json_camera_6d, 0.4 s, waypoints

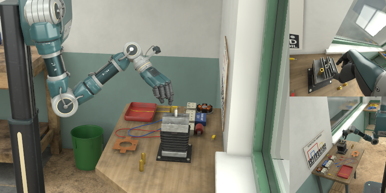R 79 16 1655, 22 91 35, 66 13 -74, 14, tips 15 26 124, 15 68 126, 6 43 74, -10 40 66, -22 39 60. Base. Camera 829, 0 -93 -36
{"arm": {"position": [0.079, 0.016, 1.655], "rotation": [0.722, -0.396, 0.568, 0.656, 0.128, -0.744], "gripper": 0.014, "thumb": [0.015, 0.026, 0.124], "index": [0.015, 0.068, 0.126], "middle": [0.006, 0.043, 0.074], "ring": [-0.010, 0.040, 0.066], "little": [-0.022, 0.039, 0.060]}, "base": [0.000, 0.000, 0.000]}

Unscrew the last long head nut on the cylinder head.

{"arm": {"position": [0.104, 0.035, 1.702], "rotation": [0.890, -0.162, 0.426, 0.456, 0.320, -0.830], "gripper": 0.015, "thumb": [0.016, 0.026, 0.124], "index": [0.015, 0.068, 0.126], "middle": [0.006, 0.044, 0.074], "ring": [-0.010, 0.040, 0.066], "little": [-0.021, 0.039, 0.059]}, "base": [0.000, 0.000, 0.000]}
